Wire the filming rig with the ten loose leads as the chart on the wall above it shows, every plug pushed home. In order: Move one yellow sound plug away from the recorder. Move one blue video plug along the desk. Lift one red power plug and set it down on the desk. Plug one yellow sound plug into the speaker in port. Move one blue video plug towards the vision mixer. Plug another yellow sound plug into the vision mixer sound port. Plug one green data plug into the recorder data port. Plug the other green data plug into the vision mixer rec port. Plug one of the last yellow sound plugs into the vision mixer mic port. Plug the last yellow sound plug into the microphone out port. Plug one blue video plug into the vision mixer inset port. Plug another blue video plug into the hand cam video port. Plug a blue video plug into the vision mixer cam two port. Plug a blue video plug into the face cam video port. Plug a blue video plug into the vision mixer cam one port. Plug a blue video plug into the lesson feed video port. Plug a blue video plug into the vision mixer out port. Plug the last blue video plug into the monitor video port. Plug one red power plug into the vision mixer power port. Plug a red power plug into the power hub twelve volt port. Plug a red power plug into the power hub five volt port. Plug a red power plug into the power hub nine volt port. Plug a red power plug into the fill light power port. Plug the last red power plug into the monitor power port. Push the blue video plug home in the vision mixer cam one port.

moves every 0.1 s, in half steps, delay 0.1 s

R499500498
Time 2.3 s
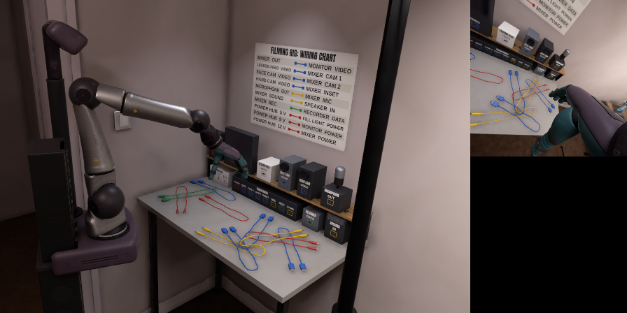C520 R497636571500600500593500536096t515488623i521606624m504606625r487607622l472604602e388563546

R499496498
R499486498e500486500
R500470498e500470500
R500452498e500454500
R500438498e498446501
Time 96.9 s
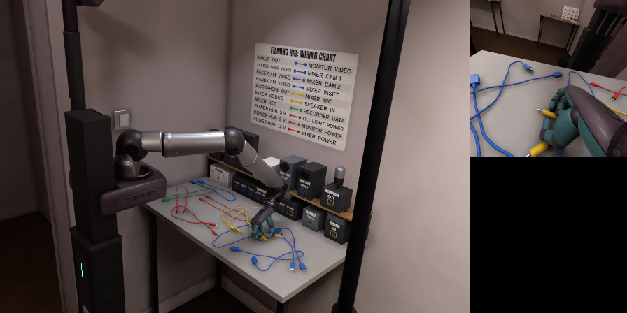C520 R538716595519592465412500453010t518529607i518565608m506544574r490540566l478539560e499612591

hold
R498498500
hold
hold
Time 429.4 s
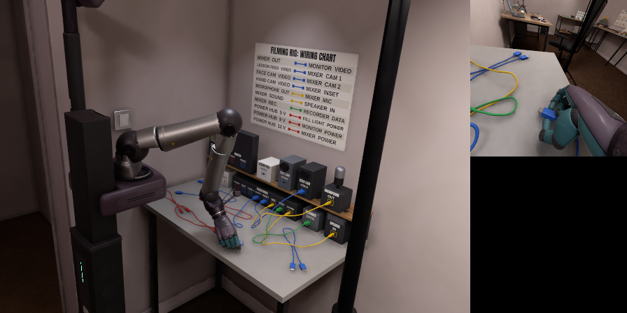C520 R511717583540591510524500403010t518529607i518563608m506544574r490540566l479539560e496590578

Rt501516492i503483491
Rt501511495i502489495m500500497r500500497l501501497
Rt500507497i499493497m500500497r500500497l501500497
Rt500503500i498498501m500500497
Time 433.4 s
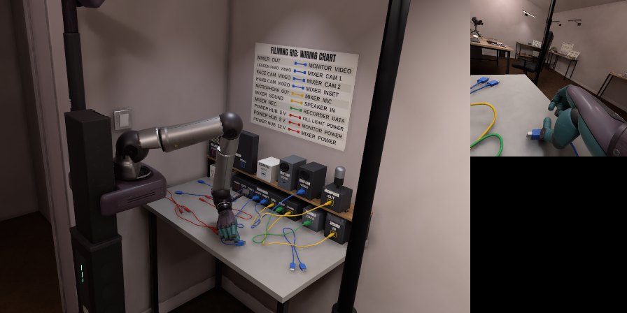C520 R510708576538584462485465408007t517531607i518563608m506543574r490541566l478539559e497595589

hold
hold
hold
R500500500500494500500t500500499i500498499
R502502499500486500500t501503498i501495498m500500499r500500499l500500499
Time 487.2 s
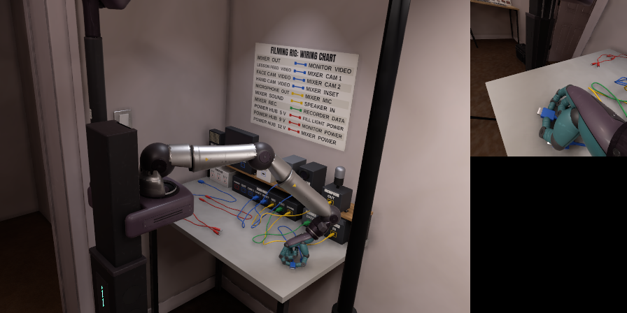C520 R560717552491591461403500523007t519531607i518562608m506544563r490541557l478541552e525616569

hold
hold
Rr499501499l502497503
hold
hold
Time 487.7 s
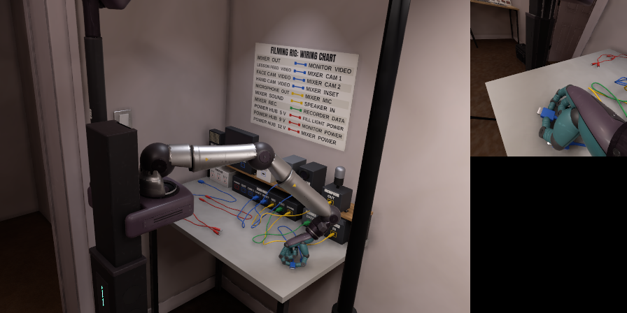C520 R560717552491591461403500523007t520531607i518562608m506545563r490542556l479541551e525616569

hold
hold
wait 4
R498496500
R497484497498502500500
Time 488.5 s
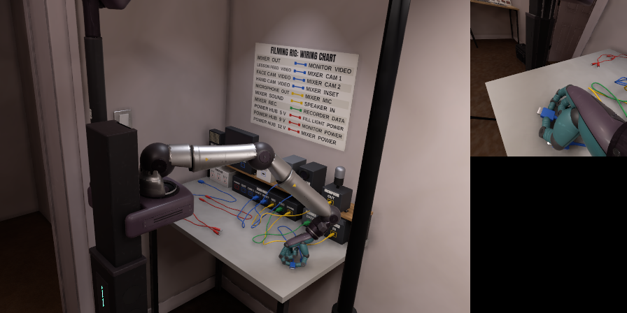C520 R560717552491591461403500523007t520531607i518562608m506545563r490542556l479539554e525616569

R496462489498506500500
R493436476496514501500
R488410454493528503500
R485390433489544504500
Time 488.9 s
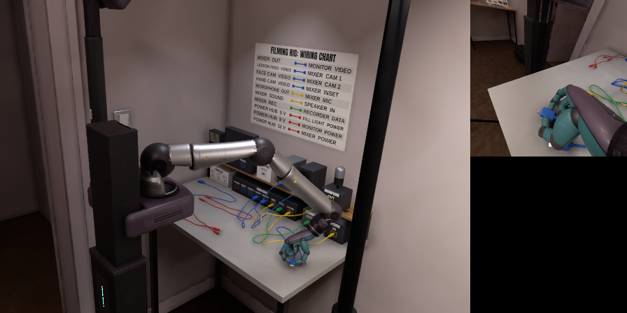C520 R560711550489591460404500527007t521532607i518562608m506545563r490542556l479539554e525612569

R482374418488560506500
R481366413488574507500
R481360422490586506500e493422416
R483356434494596507500e483418414
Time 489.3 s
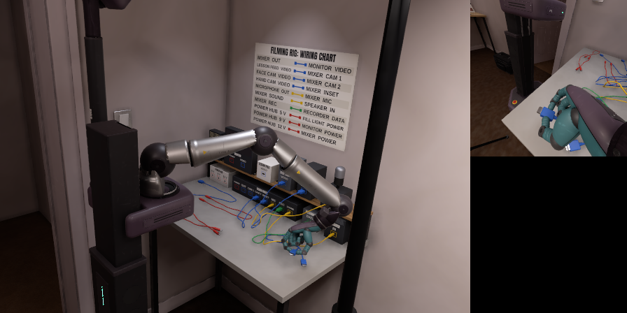C520 R557692538474588460417500556007t521532607i518562608m506545563r490542556l479539554e525599560

R481352448497604503500e474406418
R481350459500608502500
R481350467500612502500
R482352471500612500500
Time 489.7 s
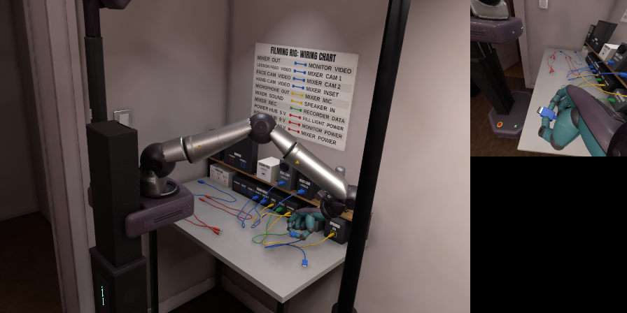C520 R554670531455587479458501591006t521532607i518562608m506545563r490542556l479539554e522585547

R482360479502614500500
R483370484502614500500e421384471
R483382494502614500500
R485392501500614500500
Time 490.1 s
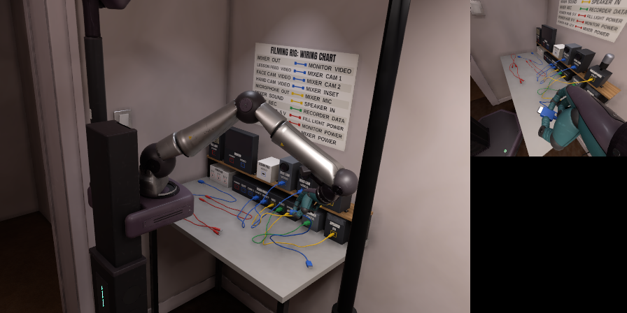C520 R551648528451587508518501598006t521532607i518562608m506545563r490542556l479539554e511566539

R486398507500614498500
R486400509500614498500
R485402511500614498500
R485402513500612498500
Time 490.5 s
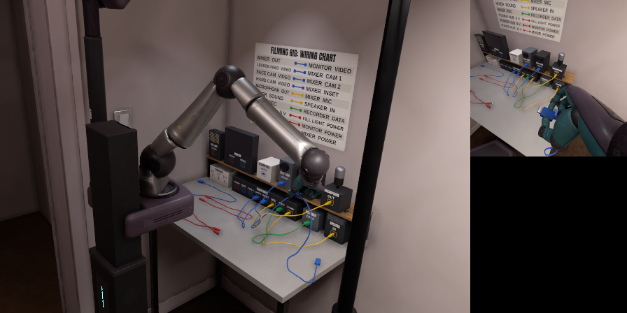C520 R550633530465587535571501570006t521532607i518562608m506545563r490542556l479539554e495549541

R484404515500612498500
R482404514502612499500
R482410514502606499500
R485418513502596499500
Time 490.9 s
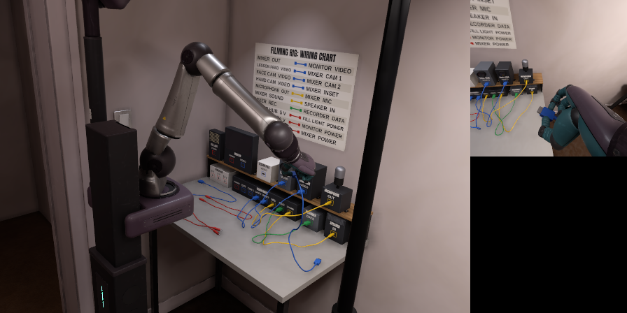C520 R549618533491587548598500517006t521532607i518562608m506545563r490542556l479539554e471534548

R489436510500576498500
R492452506500554498500
R497470503500532498500
hold
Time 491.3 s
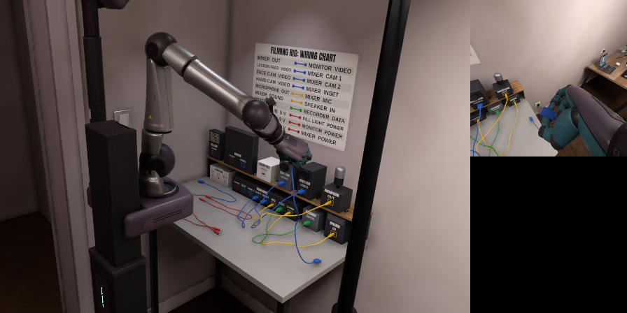C520 R548608535511587549597500478006t521532607i518562608m506545563r490542556l479539554e445529550

hold
hold
hold
hold
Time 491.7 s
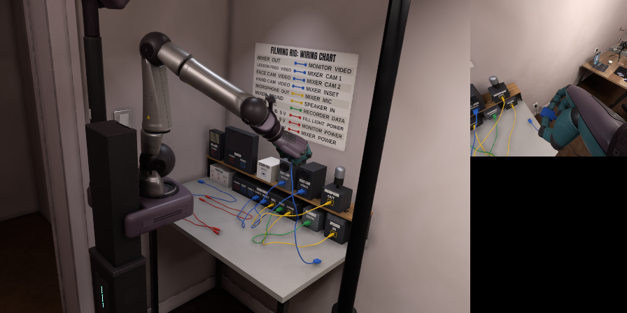C520 R548607535514587548596500473006t521532607i518562608m506545563r490542556l479539554e441528549

hold
hold
R500502500
hold
hold
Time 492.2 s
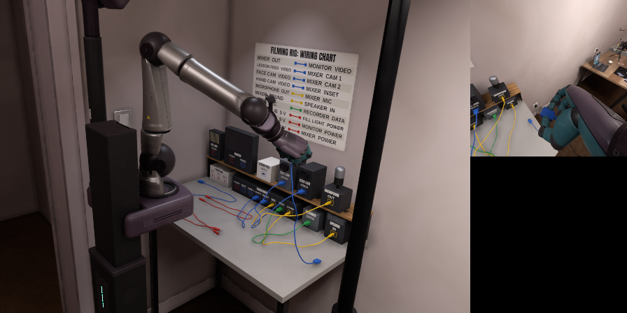C520 R548607535514587548596500473006t521532607i518562608m506545563r490542556l479539554e441528549

hold
hold
R501484504495500503500
R506464512492498506500
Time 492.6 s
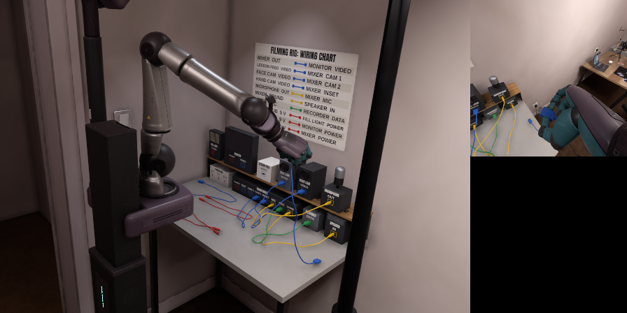C520 R548607535514587548596500473006t521532607i518562608m506545563r490542556l479539554e441528549

R511434523488496509500
R514414528485496513500
R515408530482496514500
R514414528484498515500
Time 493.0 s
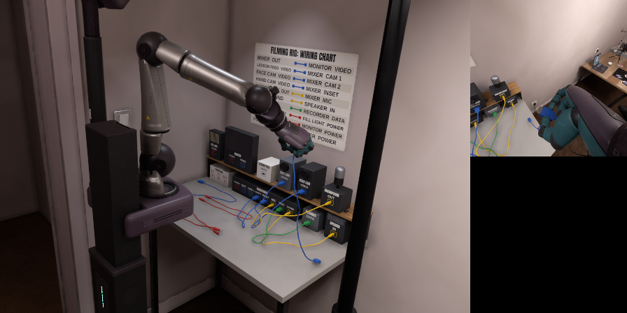C520 R549600538509589544597502475006t521532607i518562608m506545563r490542556l479539554e438528548

R511426523487498511500
R510438519489498510500
R508446518490498508500
R508452516490498508500
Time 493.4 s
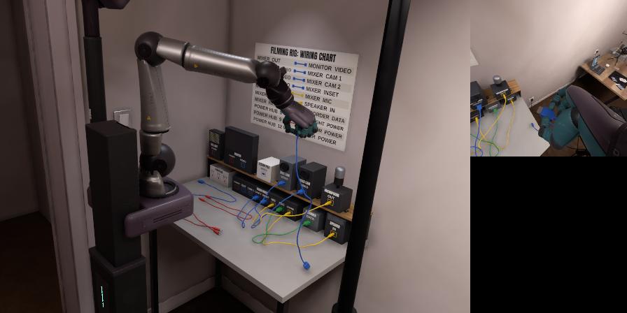C520 R551588542502593537597507476006t521532607i518562608m506545563r490542556l479539554e437529548

R507452516492498508500
R507454516492498508500
R507454516492498506500
R507454516492498506500
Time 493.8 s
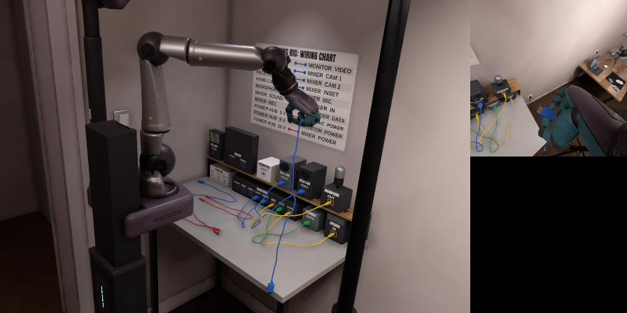C520 R552580544498595532597510476006t521532607i518562608m506545563r490542556l479539554e439528549

R504452519490498508500
R500452525489498510500
R493450537487498511500
R487446548487498513500
